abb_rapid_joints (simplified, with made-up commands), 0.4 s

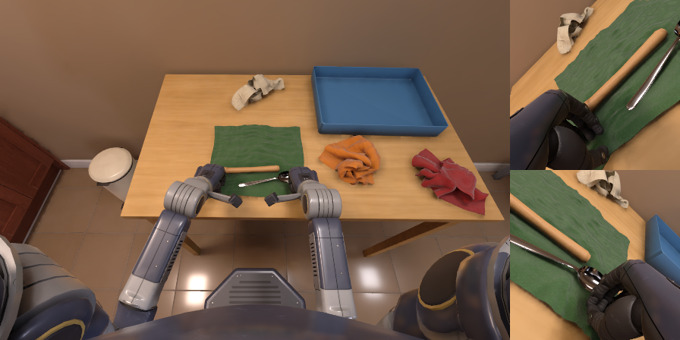R joints 42 -22 -46 111 -15 -54 -2, 403 -120 874, 7 0 -100, 100 4 7, 0, tips 16 47 119, 20 57 123, 4 60 123, -12 60 122, -27 62 110. L joints -29 -12 10 111 -5 -58 11, 409 112 876, 8 -1 -100, -98 18 -8, 14, tips 15 -33 124, 21 -62 125, 4 -63 125, -13 -61 122, -27 -63 109. Torso joints 677. Base. Head 0 60. Camera 98 0 1522, 50 0 -87, 0 -100 0
T_ROB_R: MoveAbsJ [42.0,-22.0,-46.3,111.3,-14.5,-54.3,-2.1], v10, fine, tool0;
T_ROB_R: g_MoveTo 0.0;
T_ROB_R: Set_thumb [16.0,47.4,119.0];
T_ROB_R: Set_index [20.3,56.7,122.9];
T_ROB_R: Set_middle [4.0,59.5,123.3];
T_ROB_R: Set_ring [-12.4,60.2,121.9];
T_ROB_R: Set_little [-27.2,62.1,109.5];
T_ROB_L: MoveAbsJ [-28.6,-11.9,9.9,110.5,-5.2,-57.9,10.6], v10, fine, tool0;
T_ROB_L: g_MoveTo 14.5;
T_ROB_L: Set_thumb [15.3,-33.0,124.0];
T_ROB_L: Set_index [20.6,-62.0,125.2];
T_ROB_L: Set_middle [4.2,-62.8,125.1];
T_ROB_L: Set_ring [-12.6,-61.1,121.6];
T_ROB_L: Set_little [-27.3,-63.1,109.5];
Set_torso [677.1];
Set_base [0.0,0.0,0.0];
Set_head [0.0,59.9];

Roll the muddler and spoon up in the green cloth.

T_ROB_R: MoveAbsJ [41.9,-22.1,-46.2,111.4,-14.6,-54.1,-2.2], v10, fine, tool0;
T_ROB_R: Set_thumb [14.6,33.5,124.7];
T_ROB_R: Set_index [21.2,59.9,125.6];
T_ROB_R: Set_middle [3.6,60.8,125.5];
T_ROB_R: Set_ring [-12.4,61.1,121.9];
T_ROB_R: Set_little [-27.3,63.0,109.6];
T_ROB_L: MoveAbsJ [-28.6,-12.0,9.9,110.1,-5.3,-57.2,10.8], v10, fine, tool0;
T_ROB_L: g_MoveTo 0.0;
T_ROB_L: Set_thumb [17.2,-56.9,114.7];
T_ROB_L: Set_index [20.6,-48.7,120.9];
T_ROB_L: Set_middle [4.2,-55.6,122.7];
T_ROB_L: Set_ring [-12.6,-57.1,121.6];
T_ROB_L: Set_little [-27.3,-59.1,109.5];
Set_base [-0.2,0.0,0.0];
